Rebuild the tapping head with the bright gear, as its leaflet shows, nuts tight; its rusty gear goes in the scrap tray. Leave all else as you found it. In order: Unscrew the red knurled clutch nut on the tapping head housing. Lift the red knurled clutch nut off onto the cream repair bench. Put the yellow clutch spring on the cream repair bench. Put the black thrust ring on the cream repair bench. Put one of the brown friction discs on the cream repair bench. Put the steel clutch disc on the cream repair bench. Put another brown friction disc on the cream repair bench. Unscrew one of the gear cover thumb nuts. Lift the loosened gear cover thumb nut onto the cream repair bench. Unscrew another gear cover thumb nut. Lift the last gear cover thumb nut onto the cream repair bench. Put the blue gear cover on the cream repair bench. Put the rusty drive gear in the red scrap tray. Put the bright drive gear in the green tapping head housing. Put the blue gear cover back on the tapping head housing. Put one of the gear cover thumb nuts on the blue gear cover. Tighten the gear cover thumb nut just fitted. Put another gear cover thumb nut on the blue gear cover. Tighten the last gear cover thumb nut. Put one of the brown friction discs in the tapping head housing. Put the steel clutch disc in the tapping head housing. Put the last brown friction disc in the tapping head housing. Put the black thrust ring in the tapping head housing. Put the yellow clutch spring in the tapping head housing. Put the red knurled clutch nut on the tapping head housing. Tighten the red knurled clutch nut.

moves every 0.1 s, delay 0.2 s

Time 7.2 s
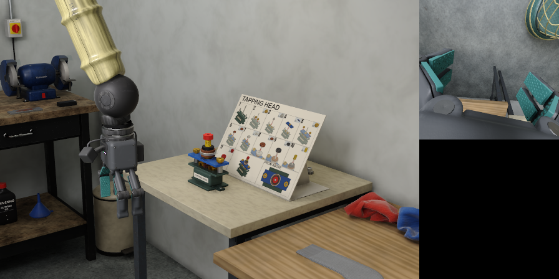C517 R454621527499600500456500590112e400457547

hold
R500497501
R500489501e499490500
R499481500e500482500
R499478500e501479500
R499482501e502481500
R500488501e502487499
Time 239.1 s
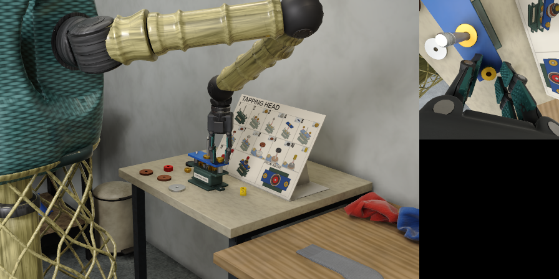C517 R509651707500600500599500486034e556529617

hold
R500500500500505500500
R500500500500524500500e501506495
R500500500500543500500e501511494
R500500500500550500500
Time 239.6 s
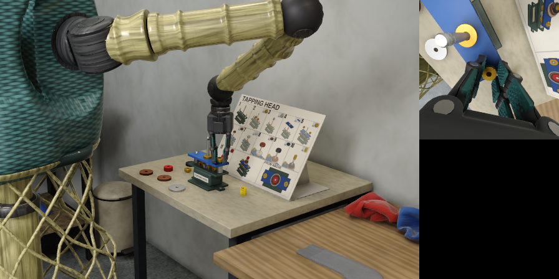C517 R508651707500600500599500483022e556529617

R500500501500551500500e501510495
R499500501500552500500
R499500501500552500500e501509494
R499500501500551500500e501510493
R499500500500551500500
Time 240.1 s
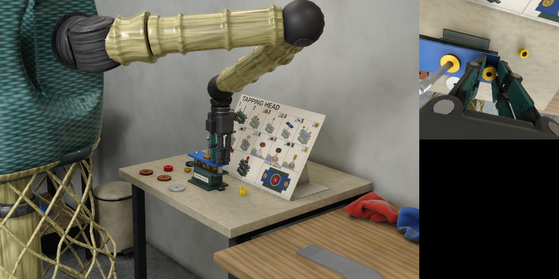C517 R509651707500600500547500412022e556534614

R499500501500552500500e501509494
R499500501500552500500
R499500501500552500500e500511496
R499500501500552500500
R499500501500551500500e500509496
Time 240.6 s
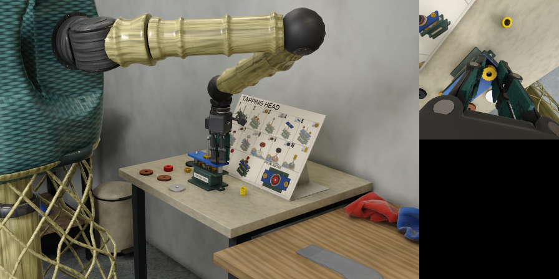C517 R509651707500600500452500412022e557539611

R499500501500551500500
R499500501500552499500e500510497
R500500501500552499500
R500500501501551500500e500507494
R500500501501551499500e500507496
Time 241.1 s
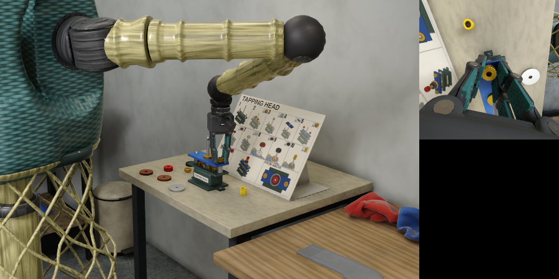C517 R509651707500600500400500492022e557544608

R500500501500552499500e500509497
R500500501500552500500
R500500501500551500500e500508497
R500500501500551500500
R500500501500551500500e499508497
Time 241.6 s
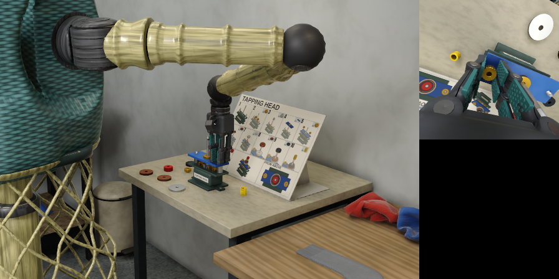C517 R508651707500600500439500579022e556548606

R500500501500552500500
R500500501500552499500e500507497
R500500501500551499500
R500500500500550500500e499508496
R500500500500534500500
